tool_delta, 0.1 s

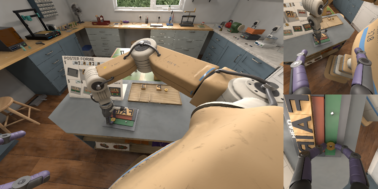R -173 523 285, 0 100 0, -15 0 -99, 20, tips 0 -18 146, 0 18 146. L -226 212 42, 49 63 61, 84 -16 -51, 126, tips 0 75 146, 0 -74 147. Base. Head -42 47. Camera 559, 0 73 68, 100 0 0

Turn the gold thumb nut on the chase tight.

R500500499500500553485t500510496i500487495 L500500500500500500500 B500500500
